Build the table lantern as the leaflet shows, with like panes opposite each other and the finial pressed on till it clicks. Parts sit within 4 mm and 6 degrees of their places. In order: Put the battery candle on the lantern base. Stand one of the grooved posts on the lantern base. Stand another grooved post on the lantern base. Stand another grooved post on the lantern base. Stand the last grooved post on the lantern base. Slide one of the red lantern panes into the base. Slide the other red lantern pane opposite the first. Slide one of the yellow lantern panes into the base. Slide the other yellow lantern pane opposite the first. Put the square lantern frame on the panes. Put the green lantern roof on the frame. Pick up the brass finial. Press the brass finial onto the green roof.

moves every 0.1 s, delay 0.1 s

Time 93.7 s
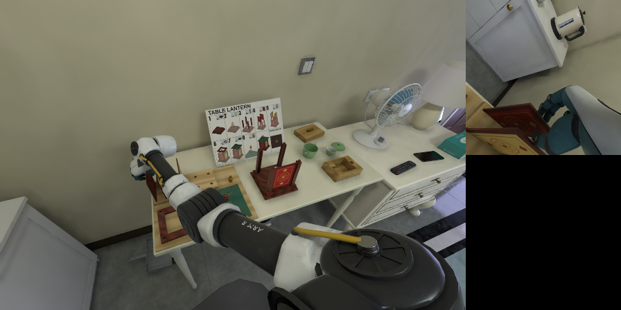C543 R411651380486591540406501466020t515529624i524564625m507564625r490540566l479539560e484599306 E466543

R499498498t500504500i500496500m500495500
hold
R499497498t500504500i500496500m500494500
Rt500504500i500495500m500494500
Rt500504500m500494500
Rt500504500i500495500m499494500
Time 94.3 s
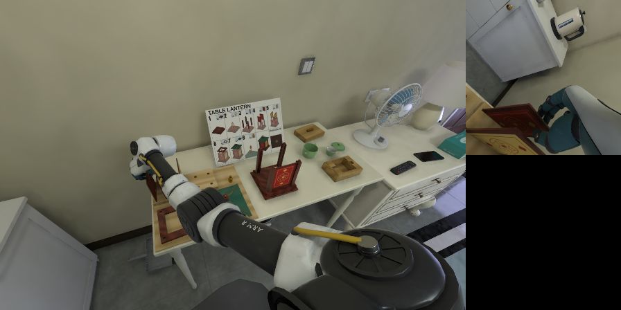C543 R411650380486591540406501467010t515534624i524559625m507557626r490540566l479539560e484598306 E466543

Rt499504500i500495500m499495500
Rt499500500i500495500m500499499
Rt500501500i500499500m500498499
Rt501507498i499499499m500496498r500500499l500500499
Rt502513496i499497498m499494497r500500497l500500497
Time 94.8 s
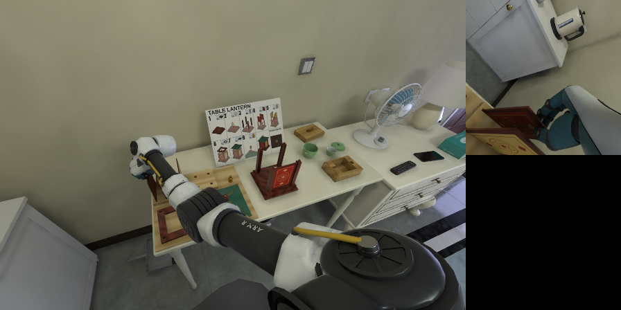C543 R411650380486591540406501466002t515535625i524553626m506553626r490540566l479539560e484598306 E466543

Rt502515494i498495497m499493496l501500497
Rm499492496r500500497
Ri499494498r500500497l501501497
Rt501513496
Rr500500497l500500498
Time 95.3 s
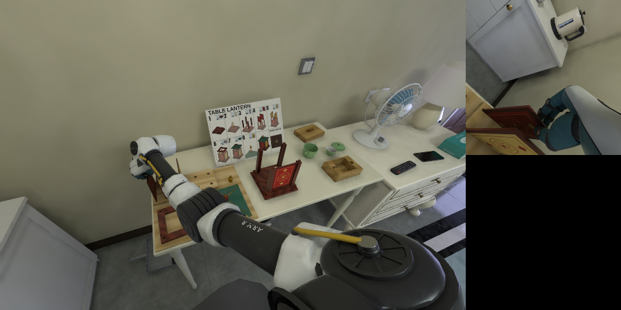C543 R411650380486591540406501466000t515538624i523553625m506552625r490540562l479540555e484598306 E466543

R501498498i499495498r500500497l500500498
hold
Rt502514495r499501497l500501498
hold
hold
Rl501499501
